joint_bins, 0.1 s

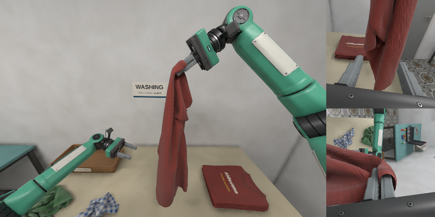R joints 108 31 -57 83 130 -86 -115, 534 -49 1613, -8 79 -61, -8 61 79, 3. L joints 50 44 -47 83 138 -78 -80, 610 172 1186, -20 -96 -18, -98 21 -1, 60. Torso joints 805. Base. Head 0 22. Camera 150 1 1634, 93 0 -38, 0 -100 0

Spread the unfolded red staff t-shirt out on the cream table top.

126 123 131 122 133 120 119 1 128 127 128 127 127 127 127 139 128 128 128 128 128 128
